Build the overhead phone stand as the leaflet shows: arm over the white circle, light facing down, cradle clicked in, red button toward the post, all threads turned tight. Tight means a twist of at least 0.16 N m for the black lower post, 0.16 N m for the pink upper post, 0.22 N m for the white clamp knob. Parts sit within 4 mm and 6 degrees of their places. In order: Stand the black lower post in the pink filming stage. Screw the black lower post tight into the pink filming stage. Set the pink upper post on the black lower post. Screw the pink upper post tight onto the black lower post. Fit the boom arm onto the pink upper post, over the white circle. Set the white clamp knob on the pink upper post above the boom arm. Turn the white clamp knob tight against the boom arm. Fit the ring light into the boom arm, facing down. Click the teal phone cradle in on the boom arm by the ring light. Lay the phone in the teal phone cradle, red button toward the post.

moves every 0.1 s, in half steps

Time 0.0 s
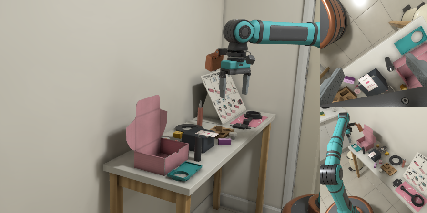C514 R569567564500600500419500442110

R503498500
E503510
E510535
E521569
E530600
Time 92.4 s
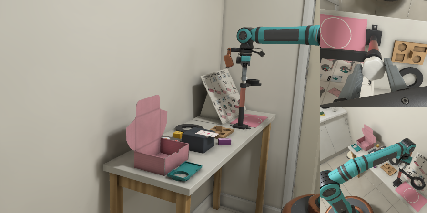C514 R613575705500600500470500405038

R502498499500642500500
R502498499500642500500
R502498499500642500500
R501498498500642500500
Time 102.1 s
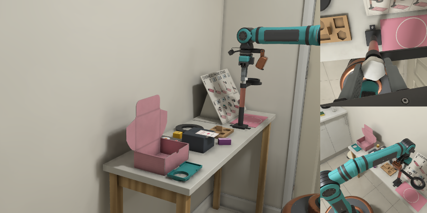C514 R613575705500600500545500589038

hold
hold
hold
R502498499500494500500
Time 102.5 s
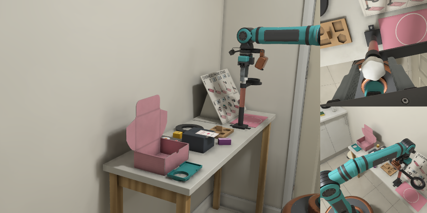C514 R613575706500600500550500587051

R502498499500460500500
R502498499500420500500
R502498499500388500500
R502498499500372500500
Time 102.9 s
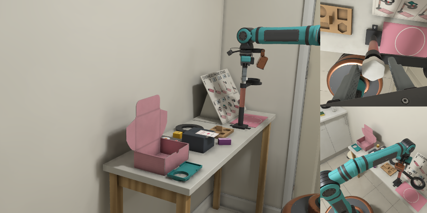C514 R613575706500600500511500599051

R502498498500368500500
R502498498500368500500
R502498498500368500500
R503498499500368500500
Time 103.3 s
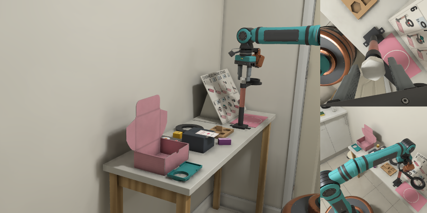C514 R613575706500600500442500581051

R501498498502368501500
R501498498502368501500
R502498499501368502500
R502498499500368500500
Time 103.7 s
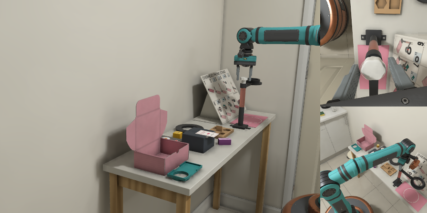C514 R613575706500600500402500522051

R502498499500368500500
R502498498500376500500
R502496498500408500500
hold
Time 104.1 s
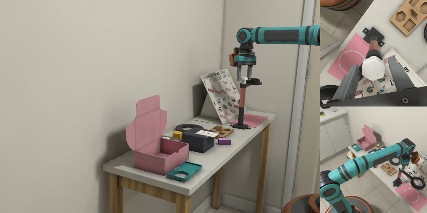C514 R613575705500600500408500460051

hold
R503498499500496500482
hold
hold
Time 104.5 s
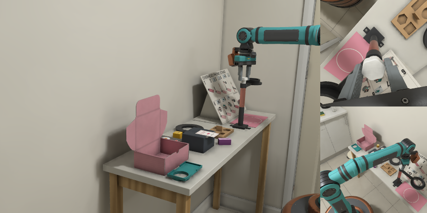C514 R613575706500600500410500456038

hold
R501498498499506502500
R501498498500538500493
R501498498500578500504
R501498498500608500500
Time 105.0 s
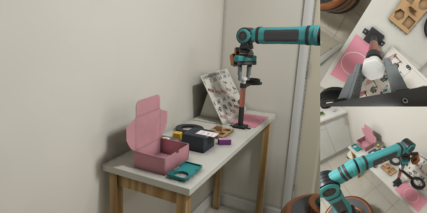C514 R613575706501600500402501478038

R503498499499622502500
R502498498500626502500
R502498498500620500500
R502498500500588500500
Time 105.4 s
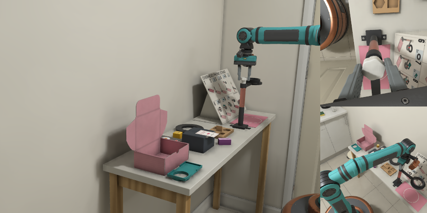C514 R613575705500600500410500544038

R502498499500550500500
hold
hold
hold
hold
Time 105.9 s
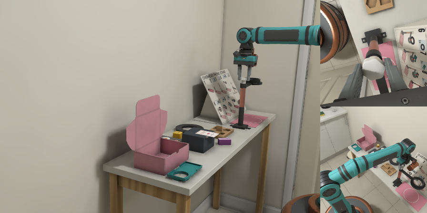C514 R613575705500600499417501556038

R502498499501534502500
R502498499501566502500
R502498499503596500500
R500498500501604499500
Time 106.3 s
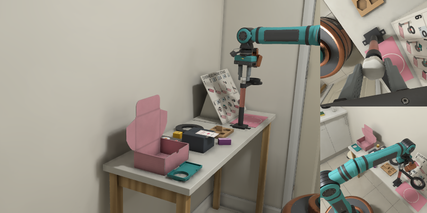C514 R613575705500600500441500581038

R500498500500608500500
R500498500502602501500
R501498498502576501500
hold
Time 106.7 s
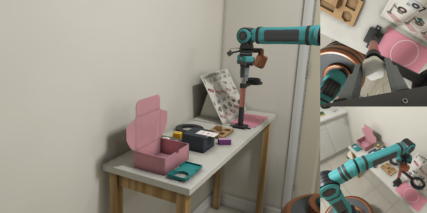C514 R613575705500600500487500599039

R502498500500520500500
hold
hold
hold
